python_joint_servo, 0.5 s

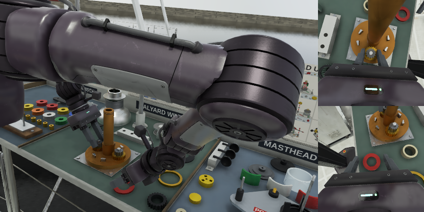R joints 83 84 -126 117 -27 19 -146, 338 -210 38, 9 70 -71, 99 -12 0, 75. L joints 81 35 -111 105 -34 -4 -110, 432 -21 47, 7 -55 -83, -99 -13 0, 35. Torso joints 805. Base. Camera -148 -561 501, 82 44 -37, 50 -86 8
right.servo_j([1.453, 1.462, -2.192, 2.039, -0.463, 0.338, -2.552])
right.gripper.move(0.075)
left.servo_j([1.415, 0.615, -1.938, 1.831, -0.585, -0.066, -1.913])
left.gripper.move(0.035)
torso.move(0.805)
base.move(0.000, 0.000, 0.000)

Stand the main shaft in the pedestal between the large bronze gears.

left.servo_j([1.466, 0.637, -1.902, 1.872, -0.641, -0.051, -1.856])
left.gripper.move(0.041)
